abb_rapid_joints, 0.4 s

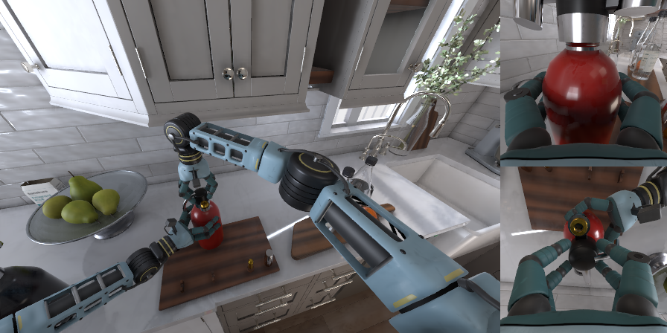R joints 92 -3 -80 51 -95 99 138, 545 34 272, 0 0 -100, -11 99 0, 34, tips 19 -25 130, 19 25 130, -19 25 130, -19 -25 131. L joints 49 46 -86 93 -128 -24 -84, 545 31 163, 57 -82 0, -82 -57 0, 88, tips 19 50 132, 19 -55 132, -19 -58 131, -19 53 132. Torso joints 861. Base. Camera 139 -21 662, 77 -21 -60, -26 -97 0
T_ROB_R: MoveAbsJ [91.9,-3.2,-79.7,50.9,-95.1,99.0,137.7], vmax, fine, tool0;
T_ROB_R: g_MoveTo 33.8;
T_ROB_R: Set_thumb [19.1,-24.8,130.1];
T_ROB_R: Set_index [18.6,25.3,130.4];
T_ROB_R: Set_middle [-18.6,24.8,130.4];
T_ROB_R: Set_ring [-18.6,-24.8,130.6];
T_ROB_L: MoveAbsJ [49.1,45.7,-86.2,92.6,-128.1,-23.9,-83.7], vmax, fine, tool0;
T_ROB_L: g_MoveTo 88.3;
T_ROB_L: Set_thumb [18.6,50.0,131.6];
T_ROB_L: Set_index [18.6,-54.5,131.5];
T_ROB_L: Set_middle [-18.6,-57.6,131.1];
T_ROB_L: Set_ring [-18.6,53.1,131.8];
Set_torso [860.5];
Set_base [0.0,0.0,0.0];

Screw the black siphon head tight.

T_ROB_R: MoveAbsJ [96.9,-4.7,-77.7,47.8,-93.0,103.8,135.2], vmax, fine, tool0;
T_ROB_R: g_MoveTo 36.7;
T_ROB_R: Set_thumb [18.4,-26.8,130.8];
T_ROB_R: Set_index [18.6,26.4,131.4];
T_ROB_R: Set_middle [-18.6,26.2,131.2];
T_ROB_R: Set_ring [-18.6,-26.5,131.4];
T_ROB_L: MoveAbsJ [48.7,45.7,-85.9,92.6,-127.9,-23.7,-84.2], vmax, fine, tool0;
T_ROB_L: g_MoveTo 73.6;
T_ROB_L: Set_thumb [18.6,19.4,130.5];
T_ROB_L: Set_index [19.6,-8.2,126.7];
T_ROB_L: Set_middle [-17.6,-17.3,130.5];
T_ROB_L: Set_ring [-17.6,11.7,128.9];
Set_base [-0.2,0.1,0.0];
